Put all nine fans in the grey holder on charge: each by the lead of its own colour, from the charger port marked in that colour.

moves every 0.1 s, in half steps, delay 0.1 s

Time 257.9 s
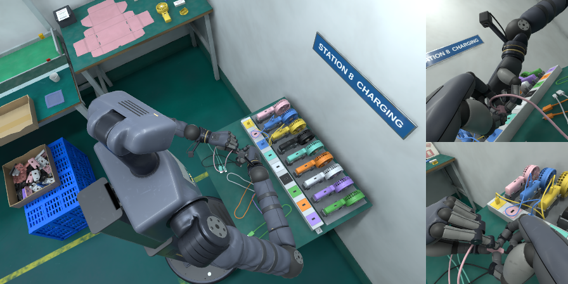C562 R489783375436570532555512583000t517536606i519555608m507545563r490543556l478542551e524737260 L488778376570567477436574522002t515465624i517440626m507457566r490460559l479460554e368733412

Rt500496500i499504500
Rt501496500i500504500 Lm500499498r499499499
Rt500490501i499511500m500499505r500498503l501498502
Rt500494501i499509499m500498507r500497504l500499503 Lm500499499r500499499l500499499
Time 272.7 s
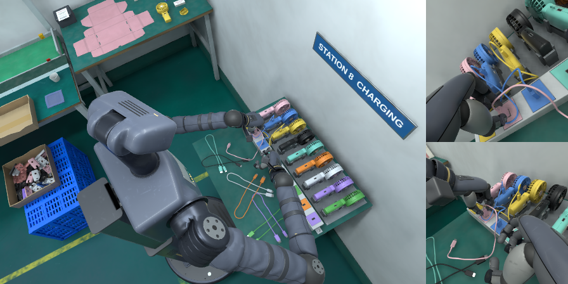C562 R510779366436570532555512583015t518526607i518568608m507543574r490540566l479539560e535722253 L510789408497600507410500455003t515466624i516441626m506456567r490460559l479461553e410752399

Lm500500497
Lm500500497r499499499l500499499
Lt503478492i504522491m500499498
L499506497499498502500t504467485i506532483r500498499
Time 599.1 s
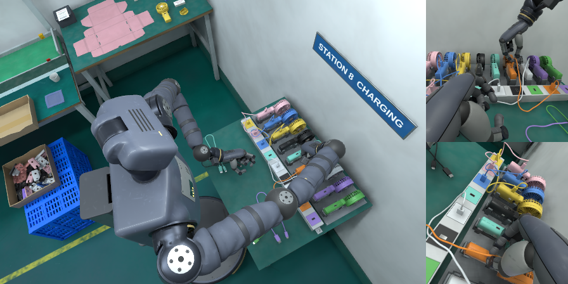C562 R561780360501598478461521590000t516533625i519546621m506545563r490543556l478542551e521703297 L500779354553570452422518440011t517472607i518434608m507456574r490460566l479461560e420728431

R499508497499498502500
hold
R501508498
hold
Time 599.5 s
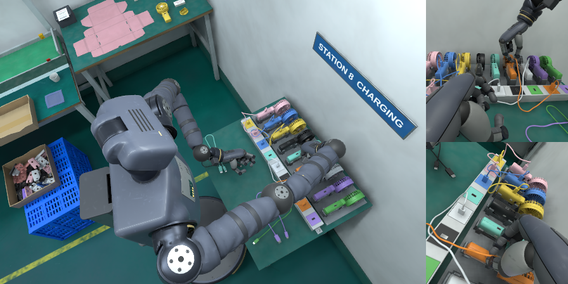C562 R561780360501598478459521589000t516532625i519545621m506545563r490543556l478542551e518703301 L500779354553570452422518440011t517472607i518434608m507456574r490460566l479461560e420728431

hold
R501508498
R500510500
R498512499
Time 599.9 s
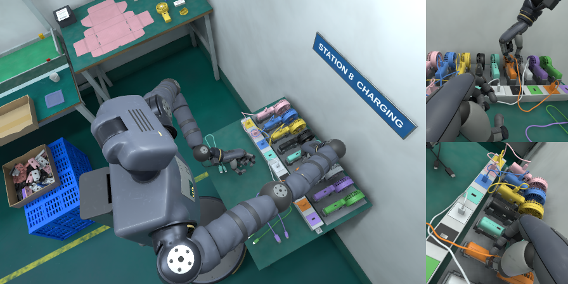C562 R561780360501598478459521589000t516532625i519545621m506545563r490543556l478542551e517703303 L500779354553570452422518440011t517472607i518434608m507456574r490460566l479461560e420728431

R498514499
R499516497t500511497i502507503
R499518497t499512497i504512505e502506490
R499516497t498512497i505516506e503506488
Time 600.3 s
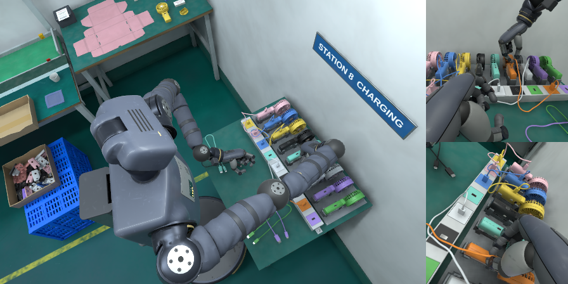C562 R560781361501598478459521589000t517533625i520546621m506545563r490543556l478542551e516704304 L499779354553570452422518440011t517472607i518434608m507456574r490460566l479461560e420728431

Rt497509497i507516505e499508491
Rt496506498i503509503
Rt499503499i498495499
Ri495489497
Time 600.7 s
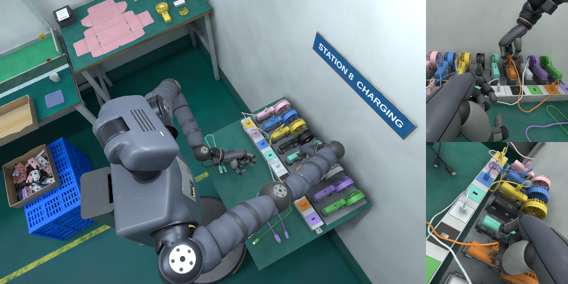C562 R560783360501597478459521589000t513543622i526563627m506545563r490543556l478542551e517705303 L500779354552570452422518440011t517472607i518434608m507456574r490460566l479461560e420729431

Rt503500500i496488496
Rt505501500i496482492
Rt508502500i498479490
Rt510504499i500479489
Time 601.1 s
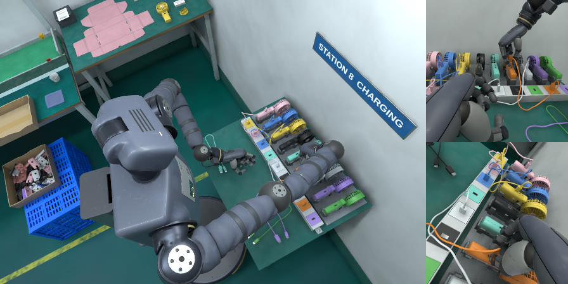C562 R560782360501597478459521589000t513537624i519553624m506545563r490543556l478542551e517705303 L500779354553570452422518440011t517472607i518434608m507456574r490460566l479461560e420729431

Rt511507498i502479488
Rt507511497
Rt501513497i501487492
hold
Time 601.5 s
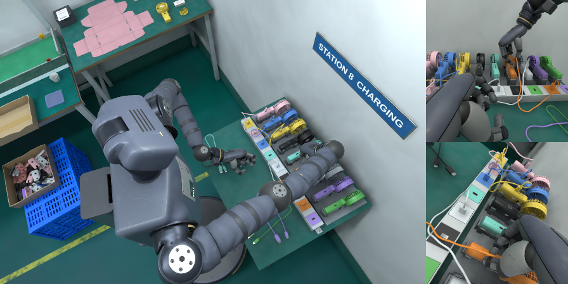C562 R560783360501598478459521589001t522529626i519545620m506545563r490543556l478542551e517705303 L500779354553570452422518440011t517472607i518434608m507456574r490460566l479461560e420729431

Ll500500498
hold
Ll500500498
Ll500500498
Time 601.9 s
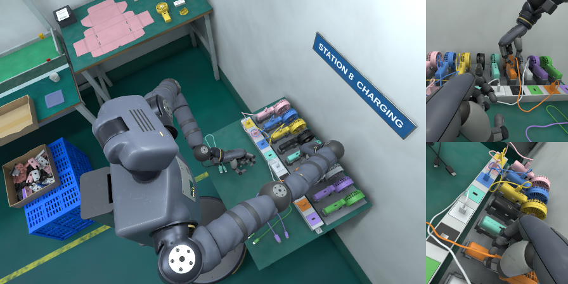C562 R560783360501598478459521589001t520529626i521545620m506545563r490543556l478542551e517705303 L500779354553570452422518440011t517472607i518434608m507456574r490460566l479461558e420729431

hold
hold
Ll501501499
hold
hold
Ll500500498
hold
hold
Ll500500503
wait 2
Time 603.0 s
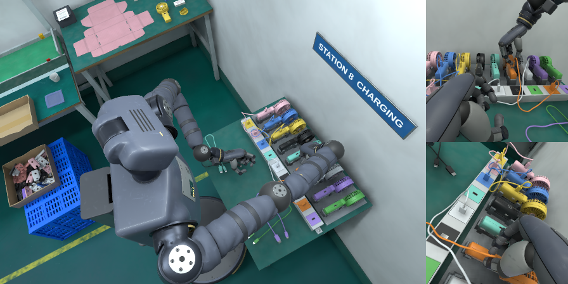C562 R560783360501598478459521589001t520529626i521545620m506545563r490543556l478542551e517705303 L500779354553570452422518440011t517472607i518434608m507456574r490460566l479462555e420729431

R498486499501502498500 L489496515l501500502
R493472497501506498500 L479492530
R485466489502508501500 L474490537l500499501
R473464487504512500500 L472488540l500499501
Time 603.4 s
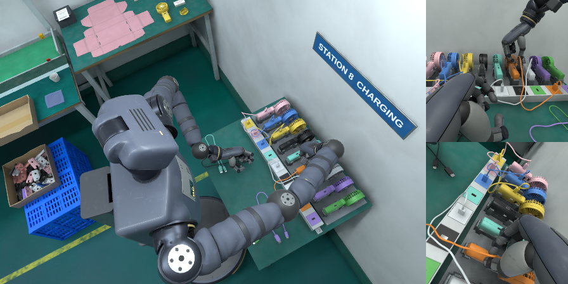C562 R560780360502597478461521590001t520529626i521545620m506545563r490543556l478542551e523703294 L498778358553570452422518440011t517472607i518434608m507456574r490460566l479462558e418725433

R463464485505516498500 L468488545
R448470480507518499500 L464488550
R431480473507522499500 L462486554
R420490469507528499500 L462486555
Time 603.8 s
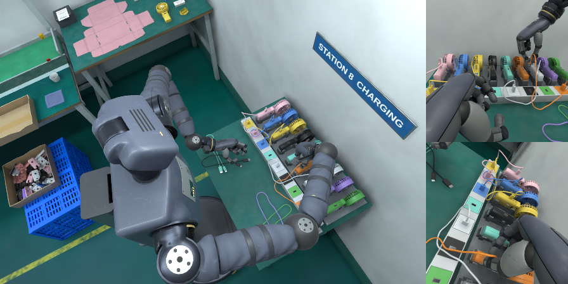C562 R552773357501598481472518594001t520529626i521545620m506545563r490543556l478542551e531698274 L491775368553570452422518440011t517472607i518434608m507456574r490460566l479461559e412713440

R413502466509530499500 L462486554
R406516465509530499500 L467488549
R406526465509530499500 L471490542
R410536467509530499500 L478492532
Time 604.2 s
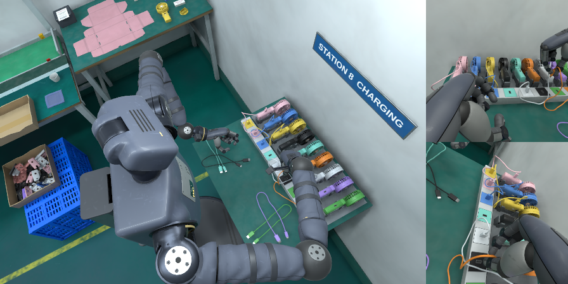C562 R534773349500599488493512599001t520529626i521545620m506545563r490543556l478542551e534694258 L483772379553570452422518440011t517472607i518434608m507456574r490460566l479461559e408698444

R415544469509530499500e479568452
R425550471510528498500
R437554476508526497500 L501500498
R449554481506522496500
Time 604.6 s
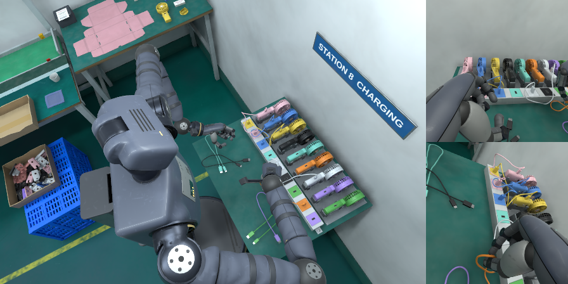C562 R515782343499600495515505599001t520529626i521545620m506545563r490543556l478542551e530706247 L480771383553570452422518440011t517472607i518434608m507456574r490460566l479461559e407692445

R464552487505518498500
R477548493505514498500
R489540495503510499500
R493530497503506499500
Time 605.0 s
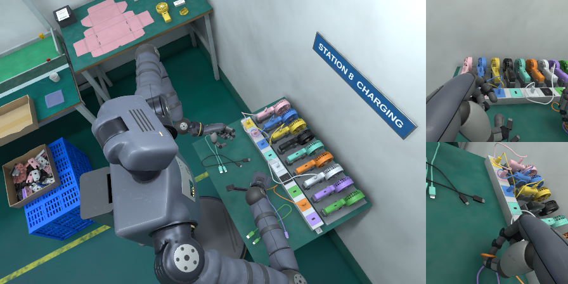C562 R506793340500600499529501596001t520529626i521545620m506545563r490543556l478542551e521722242 L480771384553570452422518440011t517472607i518434608m507456574r490460566l479461559e407692445

R488518502
R485510505
R484506506
R484506506
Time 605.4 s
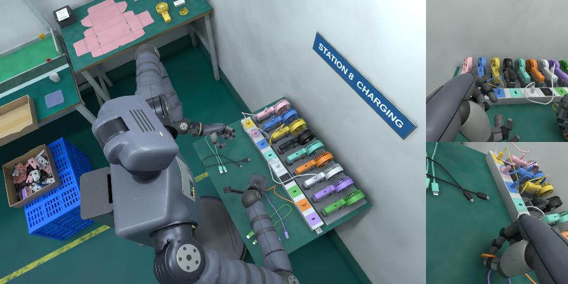C562 R504798340500600500532500595001t520529626i521545620m506545563r490543556l478542551e518726242 L480771383553570452422518440011t517472607i518434608m507456574r490460566l479461559e407692445

R484508506e497506512
R485510505 L500500500
R490512502
R493512501
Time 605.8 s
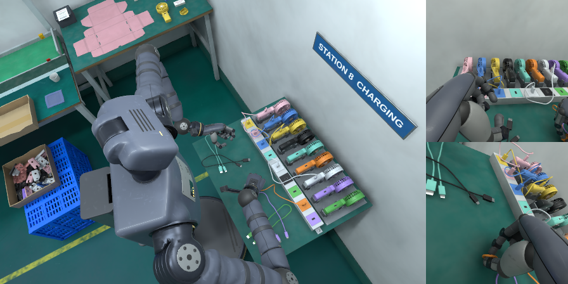C562 R501800341500600500532500595001t520529626i521545620m506545563r490543556l478542551e517728244 L480771384553570452422518440011t517472607i518434608m507456574r490460566l479461559e407692445

hold
hold
Rt496515496i500511505
R499506497t493516496i500515507
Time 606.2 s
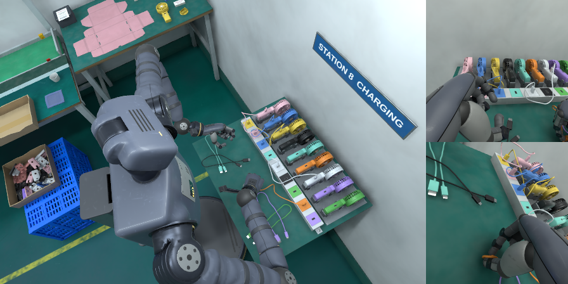C562 R500801342500600501532499595001t519528626i520544619m506545563r490543556l478542551e516729244 L480771384553570452422518440011t517472607i518434608m507456574r490460566l479461559e407692445

Rt496499498i495522505m500499508r500498507l501498506
R502498501t498486499i492522500
R500494500t500484500i494515499
Rt501492501i498504500m500500502r500500502
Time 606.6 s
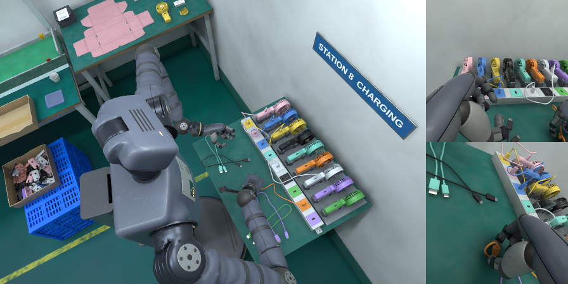C562 R500801341500600500532500595010t514531624i516568626m506544569r490541561l479540556e516729244 L480771384553570452422518440011t517472607i518434608m507456574r490460566l479461559e407692445

Rt501499501i501497500m500500502r500500502l500500502
Ri501496500m500500502
Rm500500502r500500502
Rm500500502l500499501
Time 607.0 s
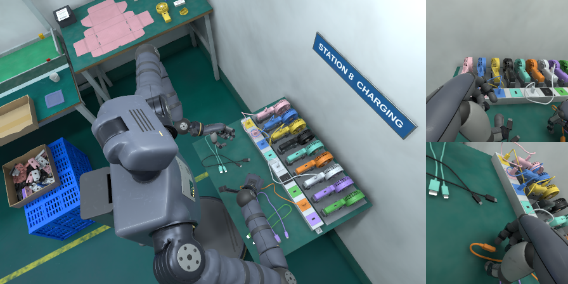C562 R500801341500600500532500595019t515523625i515572625m506544572r490541564l479540559e516729244 L480771384553570452422518440011t517472607i518434608m507456574r490460566l479461559e407692445

R500492500i500499500r500499501
R500472500r500499501
R500458500
R500454500
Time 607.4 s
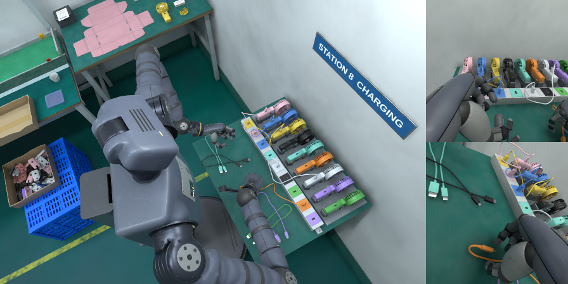C562 R500798341500600500532499595018t515524625i515571625m507544574r490540566l478539560e517728244 L480771384553570452422518440011t517472607i518434608m507456574r490460566l479461559e407692445

R500456500
R500454500e516476502
R500464500
R500482500
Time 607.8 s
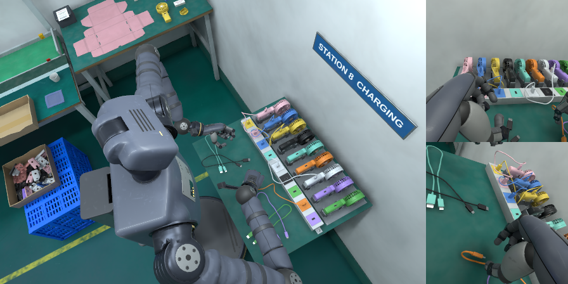C562 R500788341500600501532499595018t515524625i515570625m507544574r490540566l478539560e520724243 L480771384553570452422518440011t517472607i518434608m507456574r490460566l479461559e407692445

hold
hold
hold
hold
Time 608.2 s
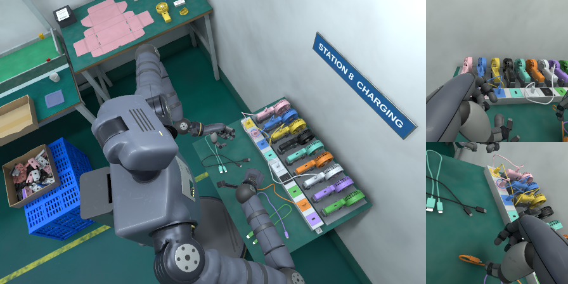C562 R500785341500600500532500595018t515524625i515570625m507544574r490540566l478539560e521722244 L480771384553570452422518440011t517472607i518434608m507456574r490460566l479461559e407692445

hold
hold
hold
hold
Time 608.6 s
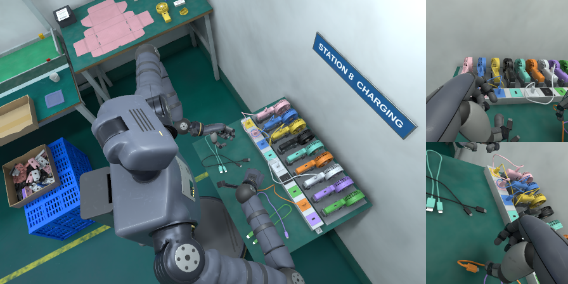C562 R500786341500600500532500595018t515524625i515570625m507544574r490540566l478539560e521722244 L480771384553570452422518440011t517472607i518434608m507456574r490460566l479461559e407692445

hold
hold
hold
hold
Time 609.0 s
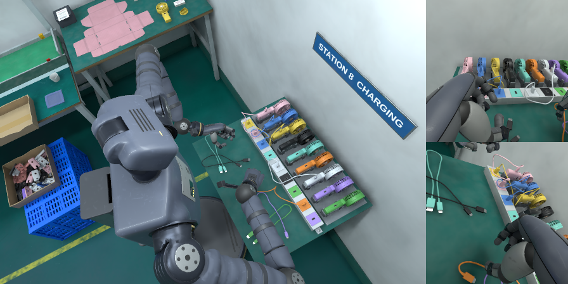C562 R500786341500600500532500595018t515524625i515570625m507544574r490540566l478539560e521722244 L480771384553570452422518440011t517472607i518434608m507456574r490460566l479461559e407692445

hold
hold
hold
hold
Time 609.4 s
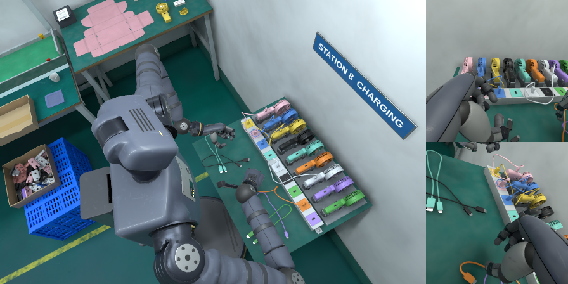C562 R500786341500600500532500595018t515524625i515570625m507544574r490540566l478539560e521722244 L480771384553570452422518440011t517472607i518434608m507456574r490460566l479461559e407692445

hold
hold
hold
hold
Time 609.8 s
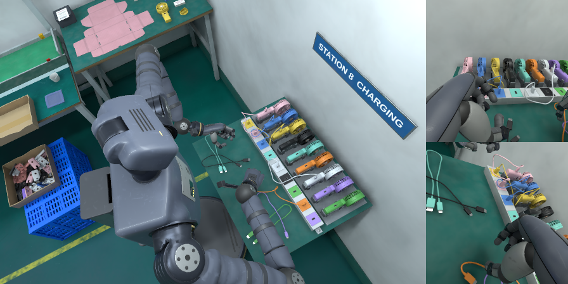C562 R500786341500600500532500595018t515524625i515570625m507544574r490540566l478539560e521722244 L480771384553570452422518440011t517472607i518434608m507456574r490460566l479461559e407692445

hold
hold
Rt500499500i500501500
Rt500492501i499510502
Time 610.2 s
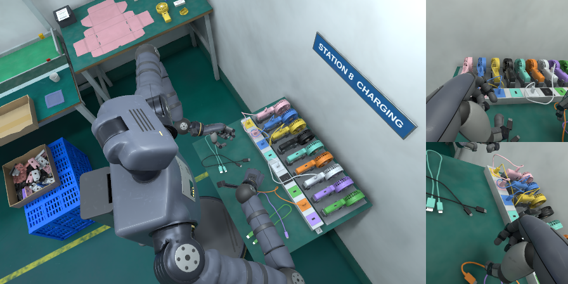C562 R500786341500600500532500595018t515524625i515570625m507544574r490540566l478539560e521722244 L480771384553570452422518440011t517472607i518434608m507456574r490460566l479461559e407692445

Rt500479501i499523501
Rt500470499i500529498
Rt500473497i501523496
hold
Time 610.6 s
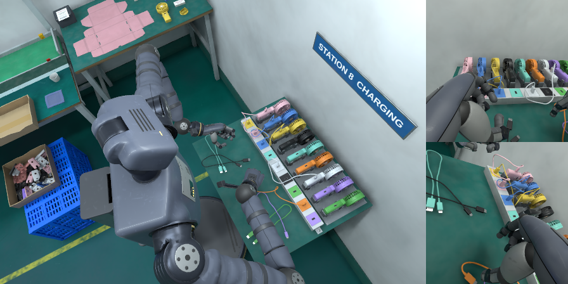C562 R500786341500600500532500595050t515504626i514593626m506544574r490540566l478539560e521722244 L480771384553570452422518440011t517472607i518434608m507456574r490460566l479461559e407692445

hold
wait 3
Li499500500
Lt501504505i498494507
Lt500516515i497481516
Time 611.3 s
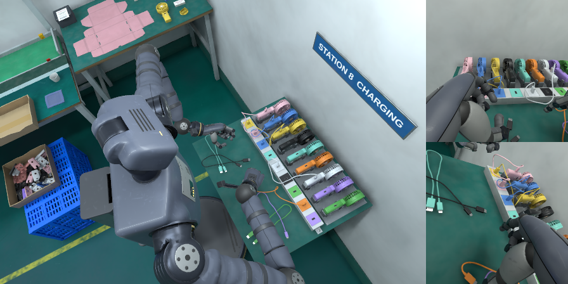C562 R500786341500600500532500595072t515488623i515605623m506544574r490540566l478539560e521722244 L480771384553570452422518440012t517472607i517434609m507456574r490460566l479461559e407692445

Lt500530517i498468515
Lt499533510i500470506
Lt498523501i501482498
Lt498511498i501493498
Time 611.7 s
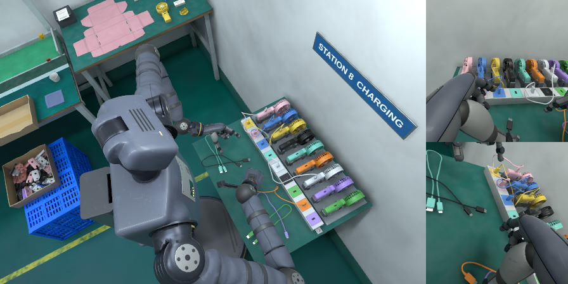C562 R500786341500600500532500595072t515488623i515605623m506544574r490540566l478539560e521722244 L480771384553570452422518440064t517506625i515398625m507456574r490460566l479461559e407692445

hold
hold
hold
R501506481499506502500t500508502i500492502 L500496500t499497501i499508502
R504514460499514502500t501516501i500483499 L500494500t499489501i499518502
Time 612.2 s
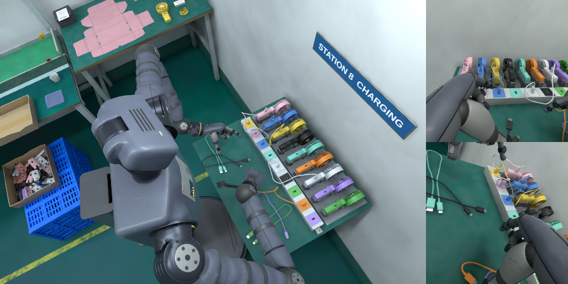C562 R500786341500600500532500595072t515488623i515605623m506544574r490540566l478539560e521722244 L480771384553570452422518440072t515512623i516394623m507456574r490460566l479461559e407692445

R506520444502520501500t501515499i500483495 Lt500489501i500516501
R507524438502524501500t500511495i500486488 Lt500488500i500511500
R504540454501520503500t500509489i501488485e472516458 Lt500489500i500511500
R502550475499512502500t500511485i501489490 Lt500488500i500512500
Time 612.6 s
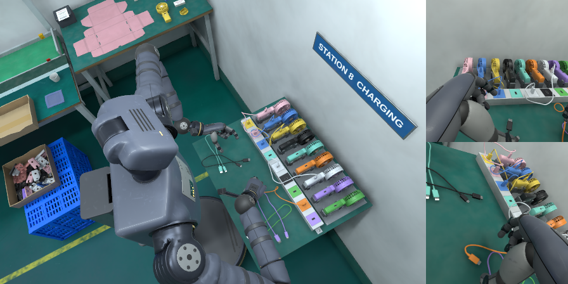C562 R501790331499600501545500589044t515505622i515584618m506544574r490540566l478539560e516725232 L480770384553570452422518440050t515500624i515412625m507456574r490460566l479461559e407692446

R501534492t501511487i502490495 Lt500488500i500511500
R501512498500500500500t501512493i501491499 Lt500489500i500512500
Rt501509498i501495500 Lt500490500i500512500
Rt501510499i500495500 Lt500491500i500506500
